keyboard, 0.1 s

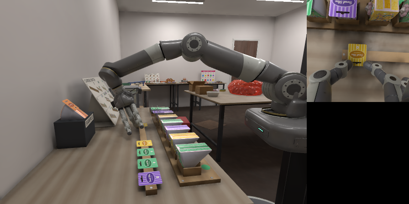R -94 253 754, 41 91 6, 13 0 -99, 25, tips 0 -25 176, 30 124 157, 0 23 179, -30 121 160. Base. Camera 1071, 0 19 98, 100 1 0

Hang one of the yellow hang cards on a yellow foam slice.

> r1 x14 index 0 -2 2 ring 0 -1 1
